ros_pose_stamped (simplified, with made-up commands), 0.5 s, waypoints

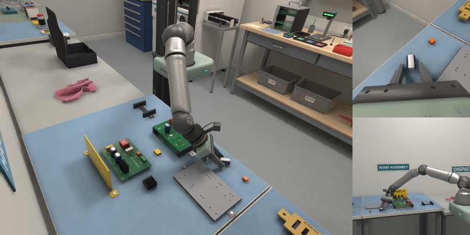R 666 -318 868, 50 51 -70, 73 -69 2, 37. Base. Camera 989 -850 1485, -60 54 -59, 62 78 7
pose: {position: {x: 0.6657, y: -0.3180, z: 0.8677}, orientation: {x: -0.845, y: -0.369, z: -0.357, w: 0.145}}
gripper: {position: 0.0369}
base: {forward: 0.0000, left: 0.0000, turn_left: 0.000}

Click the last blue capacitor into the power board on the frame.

pose: {position: {x: 0.6656, y: -0.3181, z: 0.8678}, orientation: {x: -0.846, y: -0.369, z: -0.357, w: 0.145}}
gripper: {position: 0.0000}
base: {forward: 0.0002, left: 0.0000, turn_left: 0.000}
